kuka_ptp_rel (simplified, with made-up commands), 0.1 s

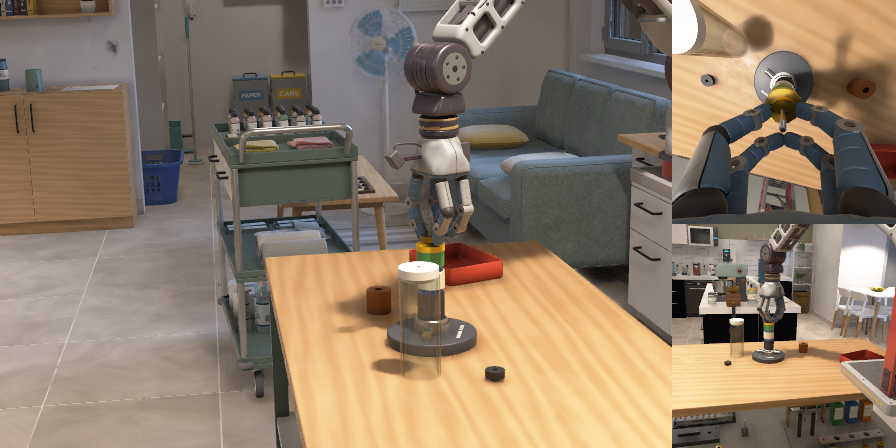R joints -28 46 84 0 49 96, 775 301 174, 0 0 -100, 37 -93 0, 22, tips 18 -19 146, 18 19 146, -18 5 142, -18 -6 141. Torso joints 536. Camera 1114 1885 572, -11 -97 -23, -99 12 -3

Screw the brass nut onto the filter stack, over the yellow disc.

PTP_REL {A1 -0.32, A2 0.37, A3 -0.78, A4 0.05, A5 0.44, A6 12.96}
GRIP(7.3)
